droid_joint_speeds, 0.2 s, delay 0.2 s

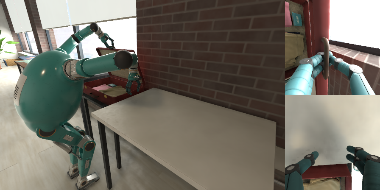R joints 99 103 -72 124 101 -81 -135, 411 -349 178, 0 0 -100, -100 -1 0, 69, tips 0 -44 146, 12 43 146, -12 42 146. L joints 140 63 -68 109 -104 96 76, 563 108 478, 74 3 -67, 67 2 75, 0, tips 0 0 143, 12 -8 145, -12 -8 145. Torso joints 380. Base. Camera -242 -1086 552, 66 65 -38, 70 -71 0

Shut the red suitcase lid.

[0.00, -0.01, 0.00, -0.01, 0.00, 0.00, 0.00, 0.45, 0.000, 0.000, 0.000, 0.000, 0.000, 0.000, 0.000, 0.000, 0.000, -0.05, -0.07, -0.03, -0.19, -0.08, -0.08, -0.12, 1.00, 0.000, 0.000, 0.000, 0.000, 0.000, 0.000, 0.000, 0.000, 0.000, 0.000, -0.052, 0.000, 0.00]
